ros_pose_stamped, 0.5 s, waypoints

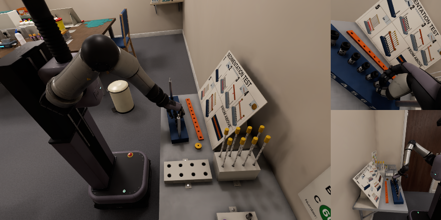R 473 -45 863, 0 -1 -100, 100 0 0, 21, tips 12 23 104, 20 57 105, 5 55 105, -8 35 49. Base. Camera 470 -620 1437, -6 74 -67, 100 -1 -9
pose: {position: {x: 0.4726, y: -0.0453, z: 0.8632}, orientation: {x: 0.706, y: 0.708, z: -0.002, w: 0.002}}
gripper: {position: 0.0207}
thumb: {thumb_x: 0.0120, thumb_y: 0.0226, thumb_z: 0.1045}
index: {index_x: 0.0197, index_y: 0.0565, index_z: 0.1055}
middle: {middle_x: 0.0048, middle_y: 0.0554, middle_z: 0.1052}
ring: {ring_x: -0.0083, ring_y: 0.0351, ring_z: 0.0489}
base: {forward: 0.0000, left: 0.0000, turn_left: 0.000}

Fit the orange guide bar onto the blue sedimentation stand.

pose: {position: {x: 0.4761, y: -0.0444, z: 0.8803}, orientation: {x: 0.705, y: 0.709, z: -0.002, w: 0.002}}
gripper: {position: 0.0217}
thumb: {thumb_x: 0.0121, thumb_y: 0.0228, thumb_z: 0.1045}
index: {index_x: 0.0195, index_y: 0.0562, index_z: 0.1050}
middle: {middle_x: 0.0047, middle_y: 0.0564, middle_z: 0.1052}
ring: {ring_x: -0.0083, ring_y: 0.0336, ring_z: 0.0544}
base: {forward: -0.0001, left: -0.0001, turn_left: 0.000}
